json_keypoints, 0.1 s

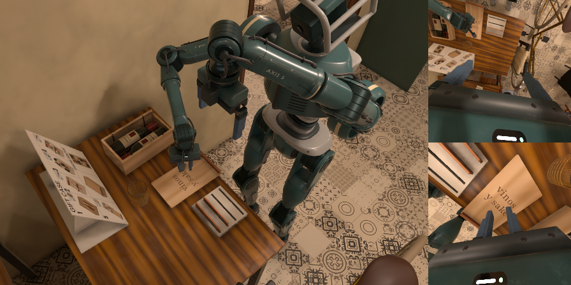R 417 -157 883, 1 0 -100, 88 -48 1, 28. L 475 78 1421, 0 0 -100, 0 100 0, 110. Base. Camera 848 471 2025, -41 -45 -79, -77 64 4
{"right": {"points": [415.9, -156.6, 1003.2, 395.4, -145.4, 883.0, 437.6, -168.4, 883.3]}, "left": {"points": [474.9, 78.1, 1540.5, 474.9, 143.2, 1420.6, 474.9, 13.2, 1420.5]}, "base": [0.0, 0.0, 0.000]}

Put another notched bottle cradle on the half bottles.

{"right": {"points": [427.0, -95.4, 997.0, 404.8, -88.3, 876.9, 450.7, -102.7, 877.2]}, "left": {"points": [474.9, 78.3, 1540.4, 474.9, 143.3, 1420.3, 475.0, 13.3, 1420.4]}, "base": [0.1, 0.0, 0.000]}
